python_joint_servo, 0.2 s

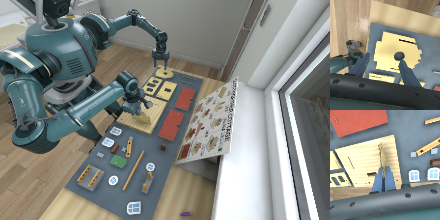R joints 87 36 -80 103 -88 89 67, 454 -93 137, 2 17 -99, 0 -99 -17, 3. L joints 78 85 -84 116 87 -85 -60, 362 399 65, -1 -1 -100, 100 -1 -1, 69. Torso joints 295. Base. Camera 707 -468 679, -20 62 -76, 93 37 5
right.servo_j([1.511, 0.620, -1.395, 1.790, -1.541, 1.553, 1.174])
right.gripper.move(0.003)
left.servo_j([1.360, 1.482, -1.474, 2.018, 1.513, -1.479, -1.048])
left.gripper.move(0.069)
torso.move(0.295)
base.move(0.000, 0.000, 0.000)

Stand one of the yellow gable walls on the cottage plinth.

right.servo_j([1.512, 0.621, -1.399, 1.790, -1.545, 1.557, 1.173])
right.gripper.move(0.000)
